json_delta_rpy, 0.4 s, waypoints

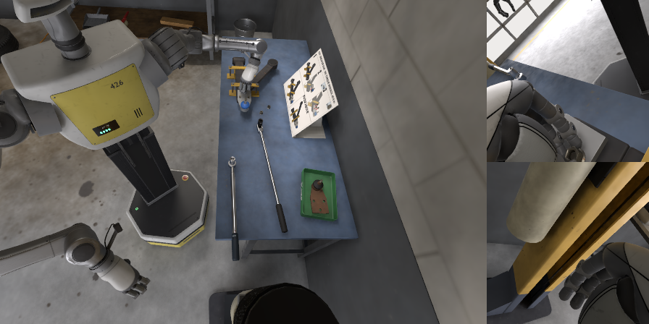R 486 -225 146, 0 0 -100, 99 17 0, 43, tips 14 21 134, 25 81 135, 7 80 136, -11 81 131. L -18 664 96, 0 0 -100, -43 90 0, 10, tips 16 -37 134, 26 -65 136, 6 -60 134, -11 -47 60. Base. Camera 713 -31 1025, -35 36 -87, 64 77 7

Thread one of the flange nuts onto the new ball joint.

{"right": {"position": {"x": -0.3, "y": -0.2, "z": 0.1}, "thumb": {"thumb_x": -0.2, "thumb_y": -0.9, "thumb_z": 0.4}, "middle": {"middle_x": 0.0, "middle_y": -0.1, "middle_z": 0.0}, "ring": {"ring_x": 0.0, "ring_y": -0.1, "ring_z": 0.0}}, "left": {"position": {"x": -3.1, "y": -1.1, "z": -1.3}, "rotation": {"roll": 0.1, "pitch": 0.4, "yaw": 23.1}, "grip": 0.13, "thumb": {"thumb_x": -0.2, "thumb_y": 2.7, "thumb_z": -0.2}, "index": {"index_x": -0.1, "index_y": -3.3, "index_z": -0.5}, "middle": {"middle_x": 0.0, "middle_y": -3.2, "middle_z": 0.3}, "ring": {"ring_x": 0.1, "ring_y": -0.1, "ring_z": -0.7}}}
